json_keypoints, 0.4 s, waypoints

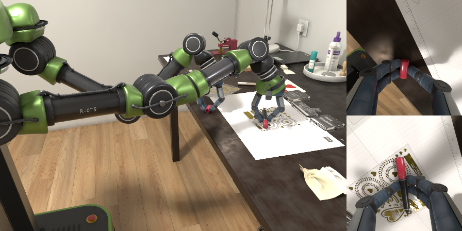R 827 -70 779, -3 3 -100, -88 47 4, 10, tips 0 -16 145, 12 12 147, -12 12 147. L 671 60 778, -9 -4 -100, 80 -60 -4, 10, tips 0 14 145, 12 -14 147, -12 -14 147. Camera 354 -815 1252, 18 86 -48, 97 -22 -4
{"right": {"points": [830.7, -73.0, 898.9, 840.3, -76.8, 778.4, 813.6, -62.4, 779.6], "thumb": [0.0, -15.5, 144.5], "index": [11.5, 11.6, 147.1], "middle": [-11.5, 12.3, 147.0]}, "left": {"points": [681.2, 65.2, 897.7, 682.9, 50.8, 777.7, 658.5, 69.0, 779.0], "thumb": [0.0, 13.8, 144.8], "index": [11.5, -13.8, 146.8], "middle": [-11.5, -13.7, 146.7]}}

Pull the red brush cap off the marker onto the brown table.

{"right": {"points": [830.5, -73.1, 898.4, 848.2, -81.1, 777.6, 805.8, -58.3, 779.5], "thumb": [0.0, -25.1, 144.8], "index": [11.5, 24.2, 146.3], "middle": [-11.5, 23.7, 146.1]}, "left": {"points": [681.5, 66.4, 896.4, 689.1, 46.2, 776.1, 652.3, 74.3, 778.0], "thumb": [0.0, 23.4, 144.9], "index": [11.5, -23.8, 146.7], "middle": [-11.5, -23.1, 146.9]}}
